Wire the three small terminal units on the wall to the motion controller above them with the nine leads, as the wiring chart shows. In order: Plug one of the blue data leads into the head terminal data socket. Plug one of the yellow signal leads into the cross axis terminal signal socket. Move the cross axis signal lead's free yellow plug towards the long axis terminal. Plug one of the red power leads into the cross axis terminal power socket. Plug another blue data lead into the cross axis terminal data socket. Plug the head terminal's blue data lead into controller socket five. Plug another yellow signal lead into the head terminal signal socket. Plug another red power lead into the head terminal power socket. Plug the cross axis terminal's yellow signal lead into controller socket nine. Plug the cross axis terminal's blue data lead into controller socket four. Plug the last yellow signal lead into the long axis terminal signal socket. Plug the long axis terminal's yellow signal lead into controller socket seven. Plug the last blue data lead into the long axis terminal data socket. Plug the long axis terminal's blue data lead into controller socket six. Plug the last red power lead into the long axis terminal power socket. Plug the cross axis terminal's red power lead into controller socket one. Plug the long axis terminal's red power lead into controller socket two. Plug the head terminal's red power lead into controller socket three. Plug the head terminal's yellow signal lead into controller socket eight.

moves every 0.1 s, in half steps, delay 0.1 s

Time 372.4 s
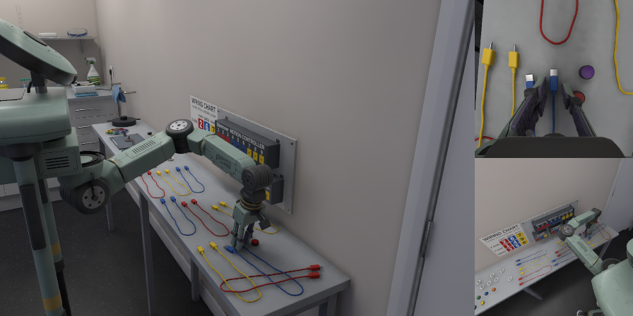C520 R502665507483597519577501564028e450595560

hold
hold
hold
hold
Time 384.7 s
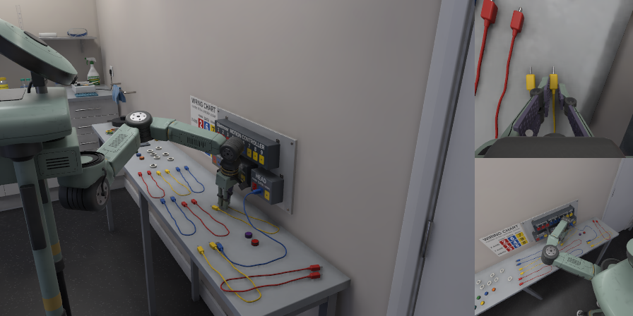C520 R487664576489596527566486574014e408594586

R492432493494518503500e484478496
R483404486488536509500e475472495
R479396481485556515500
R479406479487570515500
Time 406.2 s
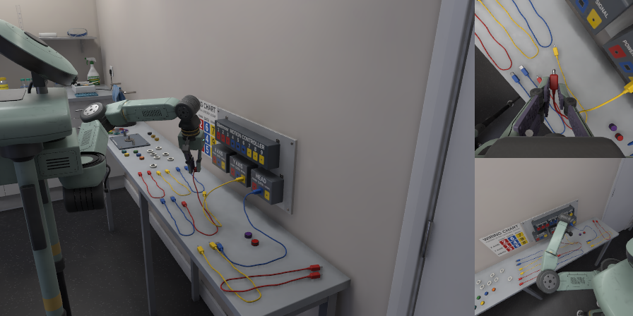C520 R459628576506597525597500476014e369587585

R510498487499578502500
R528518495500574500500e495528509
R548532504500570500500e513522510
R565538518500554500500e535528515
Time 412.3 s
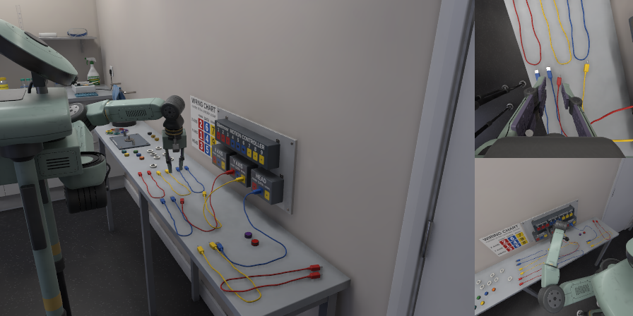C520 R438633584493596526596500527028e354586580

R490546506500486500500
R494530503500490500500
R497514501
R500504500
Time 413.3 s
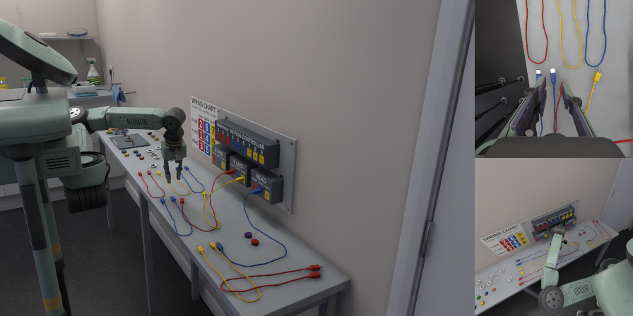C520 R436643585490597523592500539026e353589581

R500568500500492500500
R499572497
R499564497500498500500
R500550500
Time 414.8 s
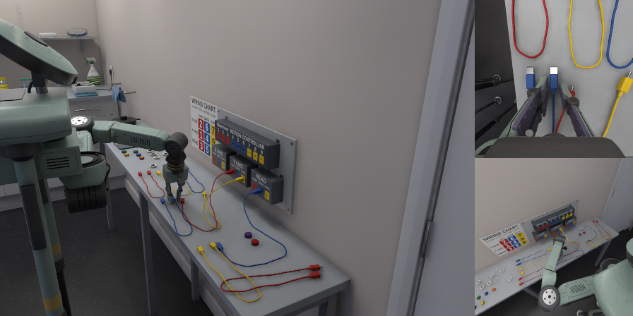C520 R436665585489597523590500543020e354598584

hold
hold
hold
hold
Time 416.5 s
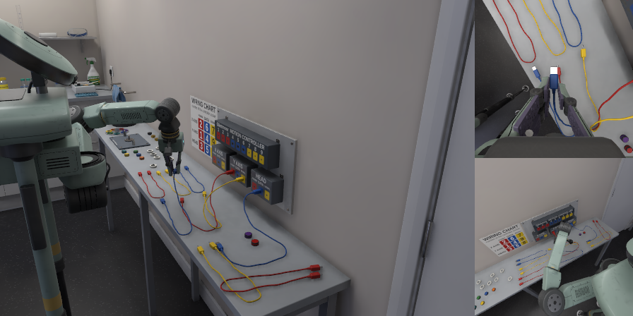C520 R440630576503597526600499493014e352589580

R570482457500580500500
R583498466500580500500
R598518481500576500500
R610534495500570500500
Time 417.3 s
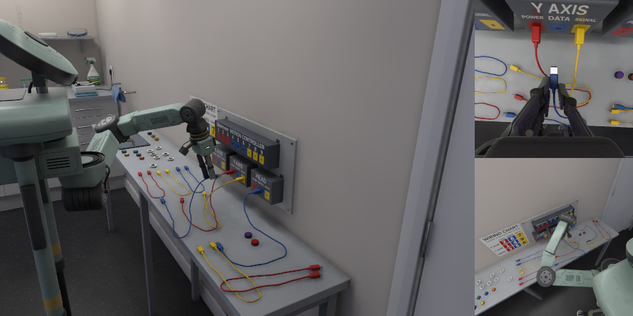C520 R475633568522597513551500414014e381600591

R539506524501500498500
R527502517
hold
R503500504
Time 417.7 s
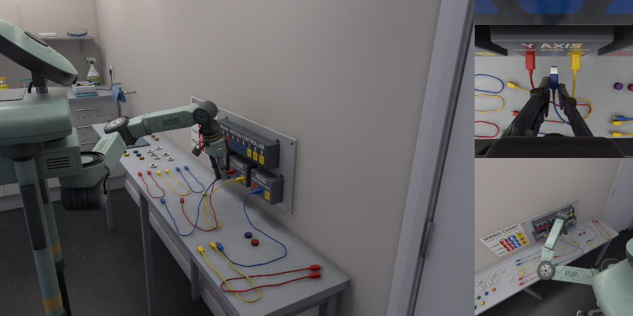C520 R485635573523597512549500413014e388601591

hold
hold
hold
R507500504
R513502510
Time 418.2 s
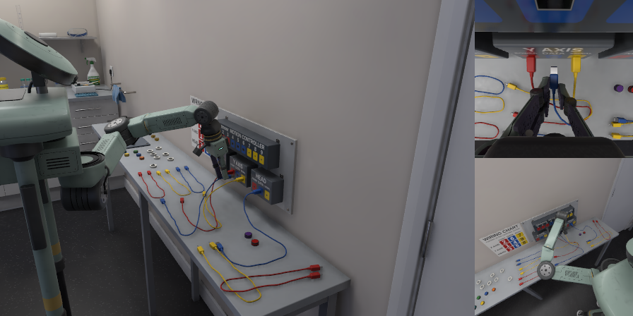C520 R485635574523596513549500413014e388601591

R516502512
R516500509
R512498507
R510500506
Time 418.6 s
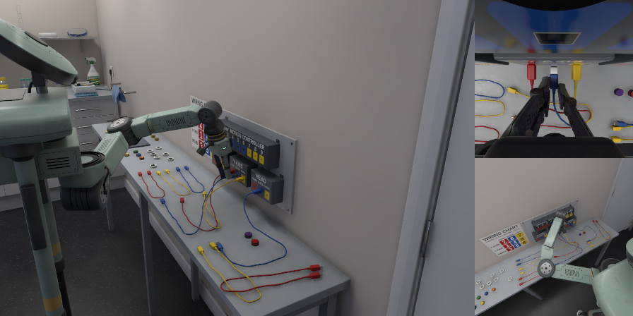C520 R488635576523597512549500413014e391601591

R509500505
R507500504
hold
hold
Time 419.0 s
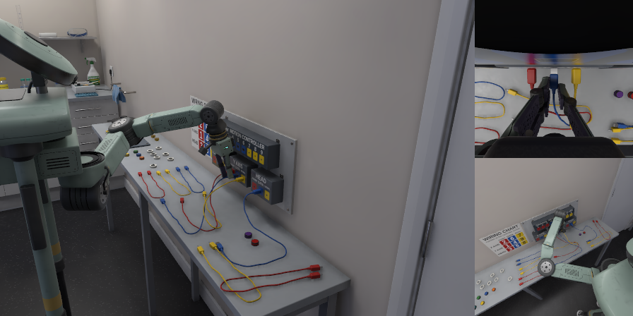C520 R490635576522597512549500413014e392601591

hold
R510500506503498499500
R519502511504498497500
R517502510502500497500
R516502509
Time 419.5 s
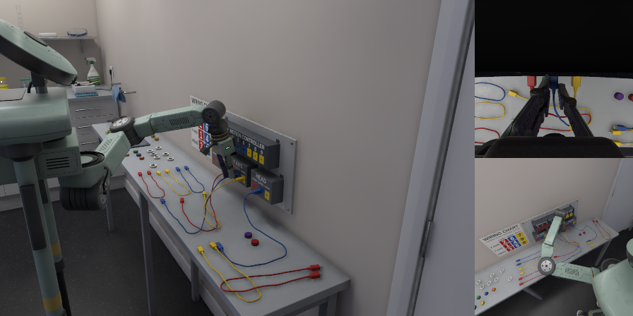C520 R491635577522597514550501413014e393601591

hold
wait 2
R503500502501500498500
R498500499500500500500
R497500498
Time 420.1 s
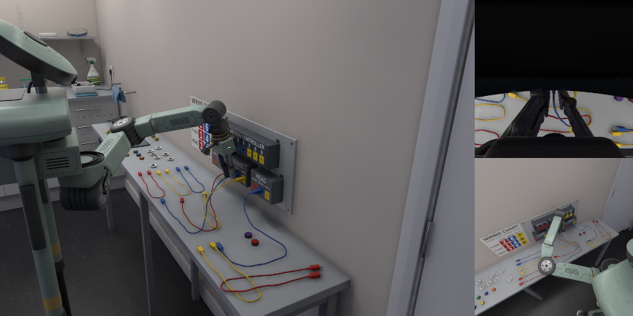C520 R492635577523597513550500413014e394601591

hold
hold
R498500499499500502514
hold
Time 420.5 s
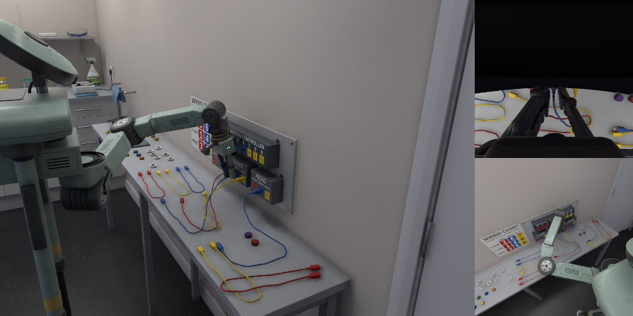C520 R492635577523596513550500413014e393601591

hold
hold
hold
hold
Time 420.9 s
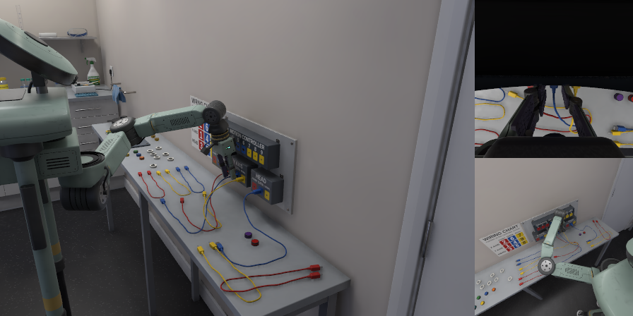C520 R491635577522597513550500413028e393601591

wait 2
R497486498
R488468493501500498500
R470450481502498497500
R453446462503494495500
R444460432502480497500
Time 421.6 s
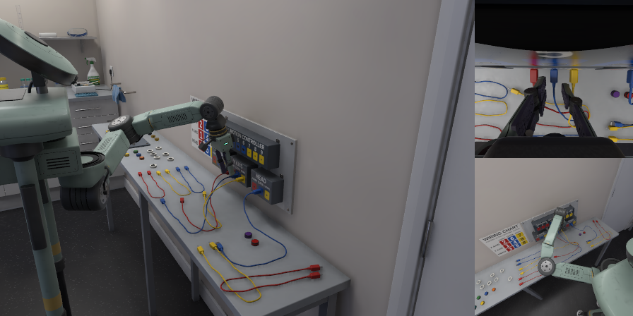C520 R489629575523596514550500413028e391598590

R445486405500464500500
R454512389498452503500
R464528381495446504500
R477536382495440504500
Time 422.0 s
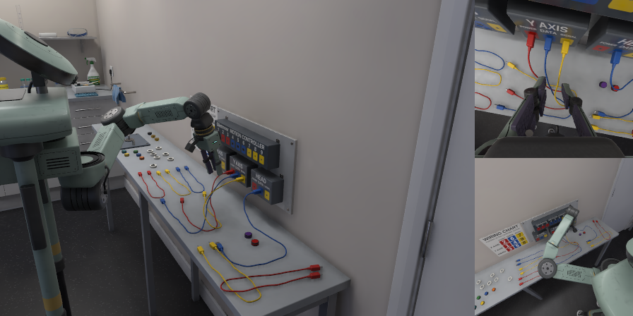C520 R478625558521596520568500427028e388590587

R490540380496436503500e587456468
R505536381497432501500e615472463
R519530384500430500500e635492459
R528518397500430500500e631490447
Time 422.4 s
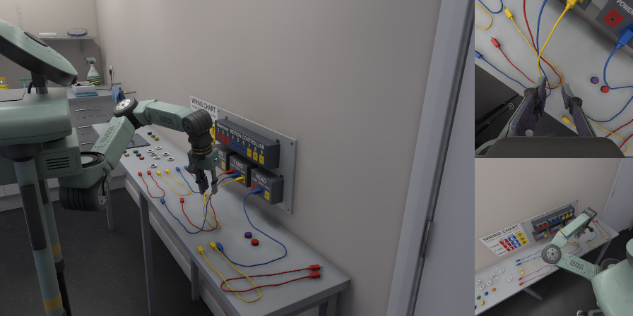C520 R475633533510596525593500464028e405581581

R534510407500434500500e620502446
R530508423498440499500e593502449
R525514439498448499500e566500457
R518520455498458499500
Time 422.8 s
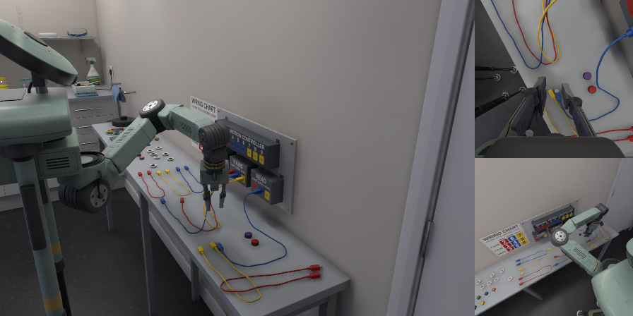C520 R481636514497596527600501510028e430580570

R514526467498468499500
R509524480498478499500
R506516490498486499500
hold
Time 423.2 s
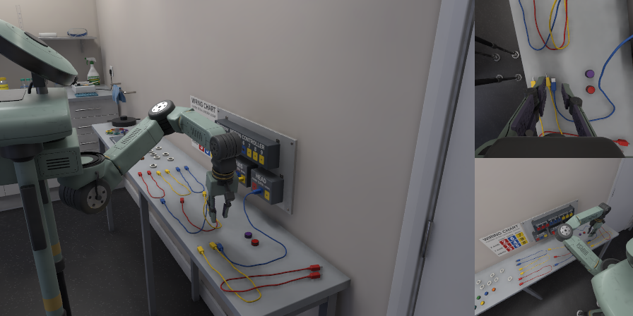C520 R484640507490596525594500534028e437580564

R501502498
hold
hold
hold
R509506489497492498493
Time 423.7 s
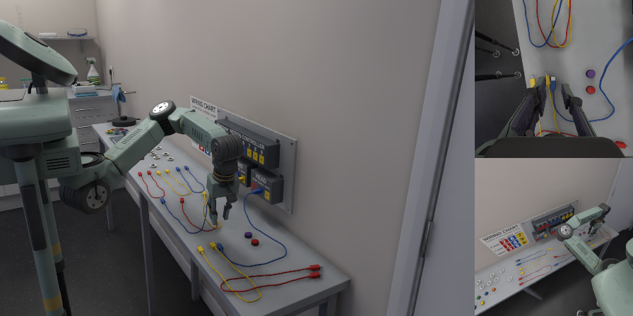C520 R485641506490596524593500537028e437580564

R520514477495482497500e526526494
R537524459491468495500e546544487
R550534443488458493500e552542476
R560540430487450490500e551530467
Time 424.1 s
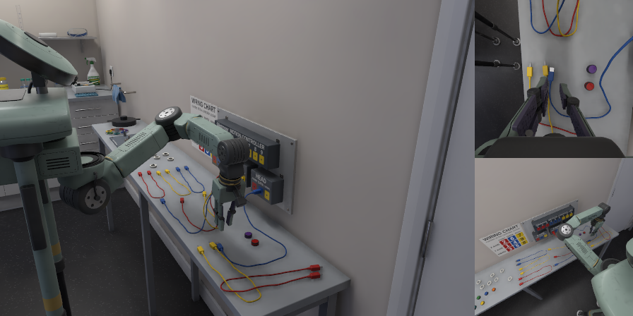C520 R490645500489598518586500552021e442585563

R561542429488446489500
R559550432487448486500
R550556443490454485500
R535558462491468488500
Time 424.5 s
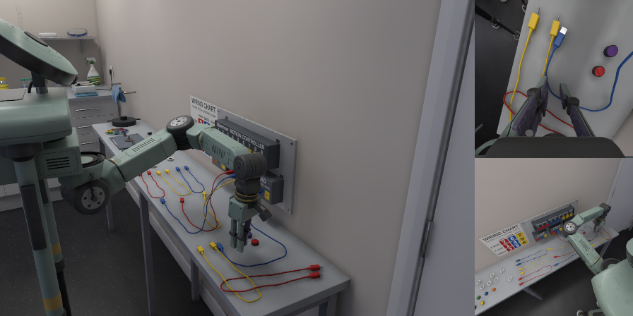C520 R502654486492599506562500579021e452590555

R521556479494480490500
R508544493497490494500
R501528498497496496500
R494514503498502499500
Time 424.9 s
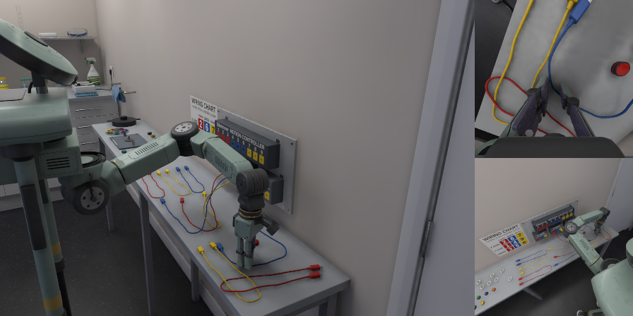C520 R506665482497600502551500586021e456595554

R486504508498506499500
R473500515500514500500
R463500521500522500500
R459500525500534500500
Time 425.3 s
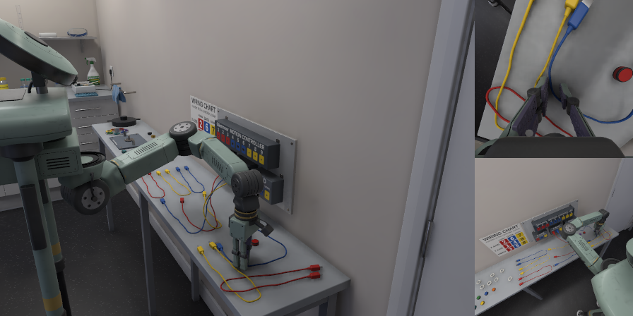C520 R502666484497600502556500583021e454596556

R459500528500544500500
R463500530500550500500
R465500533502552501500
R467500539502544501500
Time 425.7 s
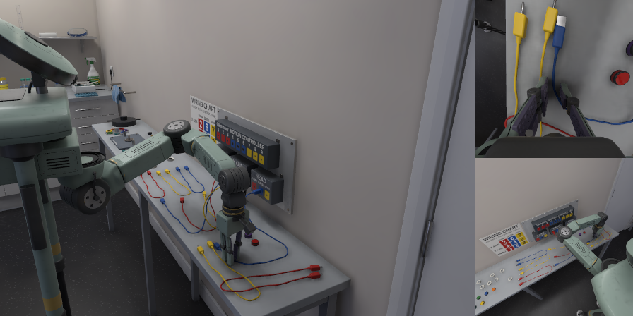C520 R494666490499600502579500561021e447596564

R469500542500534500500
R474502543499522502500
R479502537501512503500
R486500529503506502500
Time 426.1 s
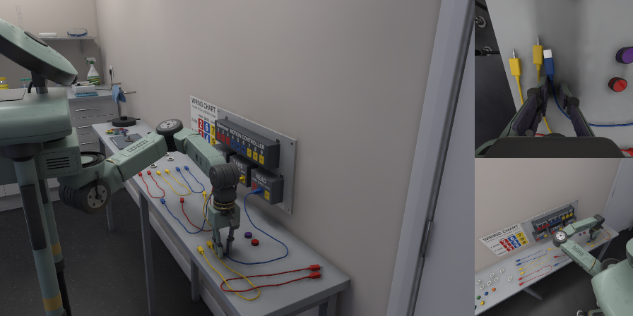C520 R488666498499600503591500542021e440597571

R491500520
R495500509513502505500
R500498500522500510500
R503498495527500513500
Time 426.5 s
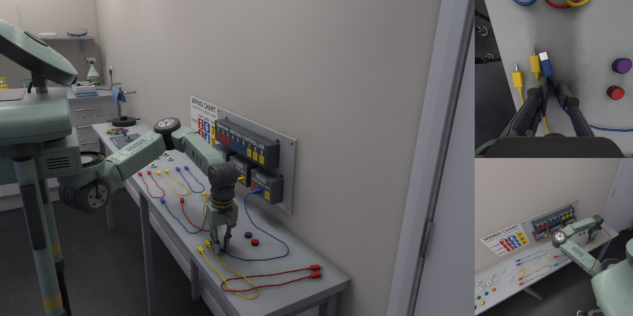C520 R486665502497600509592500539021e438596572

R504498493525500512500
R503500495517500507500
hold
hold
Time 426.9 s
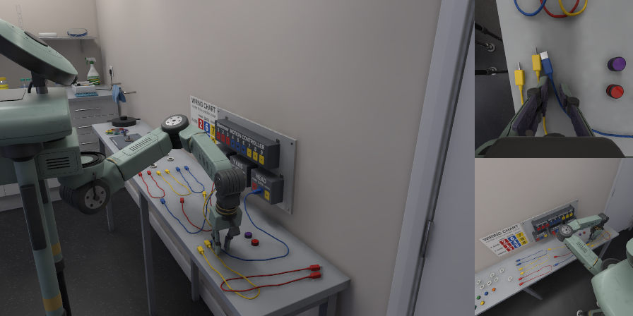C520 R487665501490597523592500539021e446592563

hold
hold
R500504500490498494507
R500504500480496491500
R499506502473490487500
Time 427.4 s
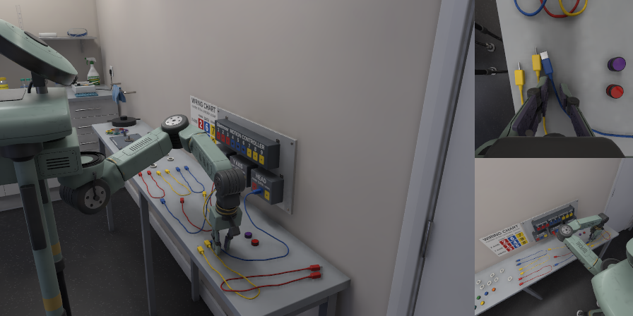C520 R487665501491597521592500540021e445592564

R499506502475484488500
R498506499483478490500
R497504498493474496500
R494502499498472499500
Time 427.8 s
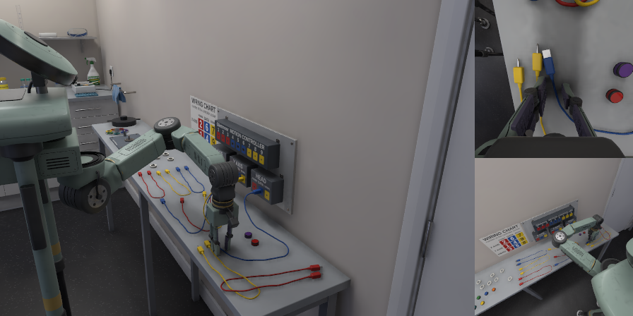C520 R486666501498600504587500549028e437596573

R495502502500474500500
R492502509500482500500
R489502515
R487502523502496501500
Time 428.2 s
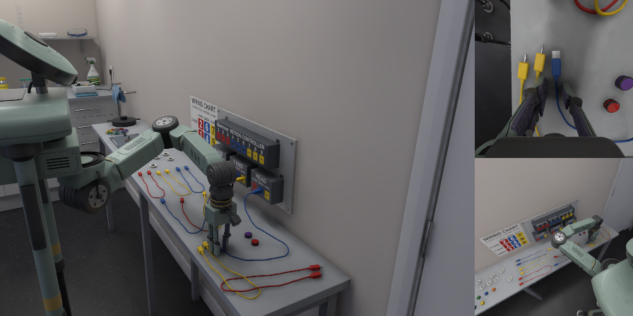C520 R485666501498600503578500563028e435595574

R487502523502498501500
R489502524502498501500
R492502518503500502500
R497500510511500509500
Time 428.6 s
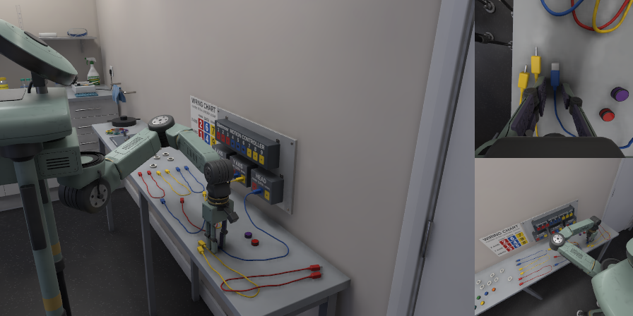C520 R483666506497600503577500564028e431595576

R501498503519500515500
R504498497523500520500
R504498497521500519500
R502500497515500511500
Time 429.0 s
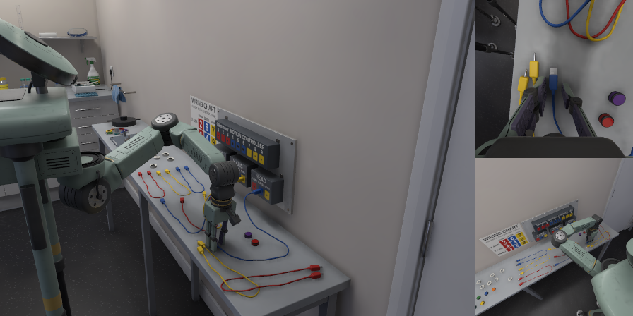C520 R482665507488598513576500564028e437592571

hold
hold
hold
hold
R501504498500500500472
